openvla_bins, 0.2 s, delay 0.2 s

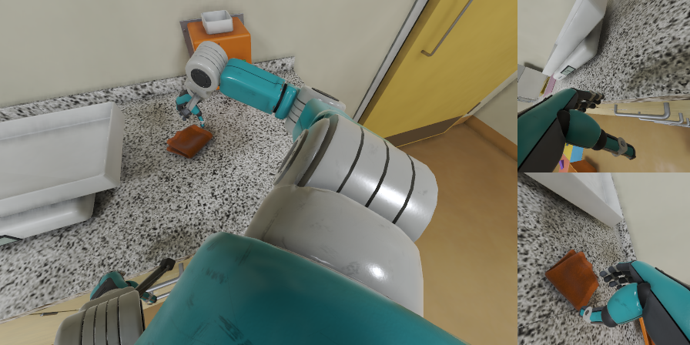R -162 -129 459, 1 56 83, -88 -40 27, 44, tips 10 4 82, 14 58 82, 3 58 82, -9 58 80, -18 58 72. L -213 198 320, 0 55 84, 90 37 -24, 63, tips 10 8 81, 14 -69 82, 3 -70 83, -8 -70 80, -19 -69 68. Camera 417, 0 -55 -84

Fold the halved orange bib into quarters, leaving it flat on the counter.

117 127 150 127 133 131 177 128 128 128 128 128 128 128 128 128 128 128 128 128 128 128 128 128 128 128 128 128 255 128 128 128 128 128 128 128 128 128 128 128 128 128 128 128
